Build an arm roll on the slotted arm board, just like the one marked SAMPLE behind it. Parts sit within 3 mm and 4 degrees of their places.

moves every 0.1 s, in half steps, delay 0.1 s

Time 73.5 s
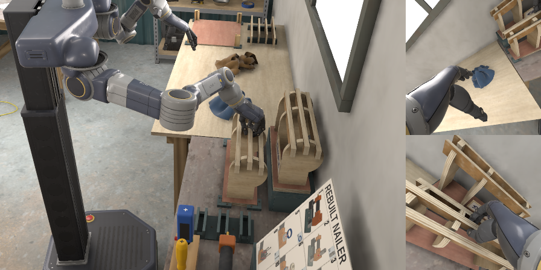C535 R548709551501600502599499489010t515534624i524558626m506559625r490542556l478542551e487644483 L482675649500600500400500491096t515512623i521394624m504394625r487393622l472396602e418676690

R498506500
R498504500
hold
hold
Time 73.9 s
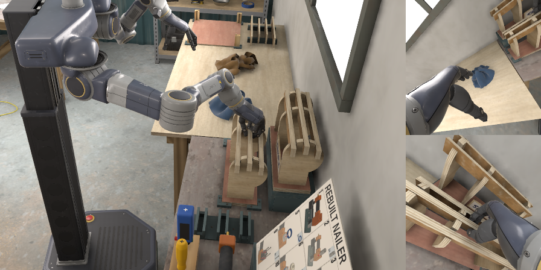C535 R548710551501600502599499489010t515533624i524558626m506559625r490542556l478542551e487645483 L481675649500600500400500491096t515512623i521394624m504394625r487393622l472396602e418676690

Rt501512496i499492497m500495498r500501500
R498502498t500504499i500497499m500498499
R498500498t500499500i500501500m500501500r500499500
Rt500498500i499503500m500503500r500499500
R498498498t500497500i499504500m500504500
R498492498t500496500i500504500m500505500
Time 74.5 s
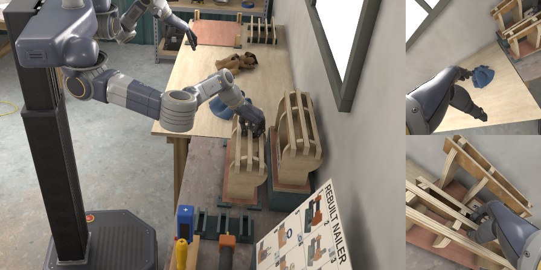C535 R548710551501600502599499489014t515531625i524560626m506560625r490542556l478542551e487645483 L482675649500600500400500491096t515512623i521394624m504394625r487393622l472396602e418676690

R498474498t500496500i500506500m500508501r500500503l500498504
R496454498m500505501r500499504l500499503e500470502
R490430499r500499507l501498506
R480414502l500500503
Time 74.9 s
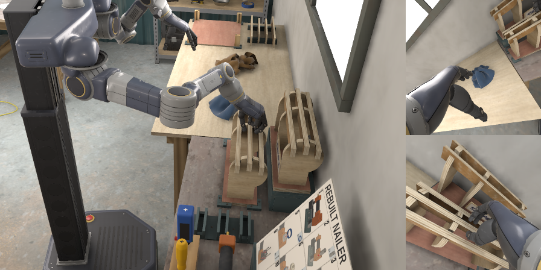C535 R547703551501600502599499489025t514527625i524566626m506567625r490541560l478540554e486642482 L482675649500600500400500491096t515512623i521394624m504394625r487393622l472396602e417676690

R456420504r500499504l500500503
R432436504r500500502l500500502e489460491
R416454506r500500502e487462487
R410468506e489472491
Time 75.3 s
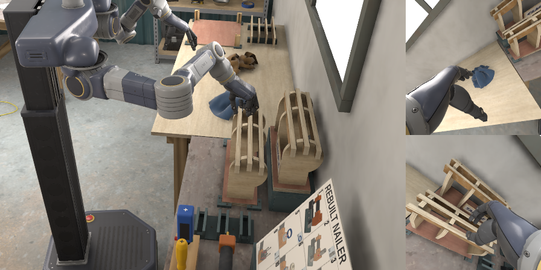C535 R536687552501600502599499489026t514527625i524567626m506567626r490540565l478540558e484633480 L482675649500600500400500491096t515512623i521394624m504394625r487393622l472396602e417676690

R426478505l501500501
R446486503
R464492503
R480496500l500499501
